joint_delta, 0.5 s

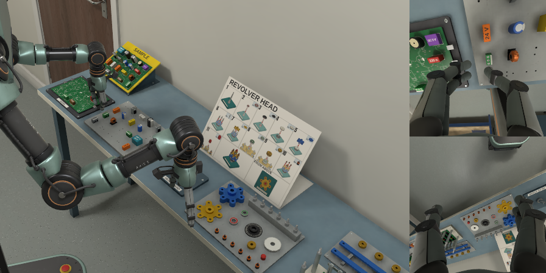R joints 21 21 93 21 -114 -89, 509 -358 243, 0 0 -100, 0 100 0, 126, tips 0 -75 146, 12 74 147, -12 74 147. L joints -6 25 89 22 -84 103, 383 396 55, -1 4 -100, 23 -97 -4, 22, tips 0 20 146, 12 -19 147, -12 -19 147. Torso joints 926. Base. Camera 229 -1244 1245, 27 72 -64, 95 -30 6

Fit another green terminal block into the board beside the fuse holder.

R499501501501500500500 L538454461457492606500t500499500i500500500m500500500 B500500500
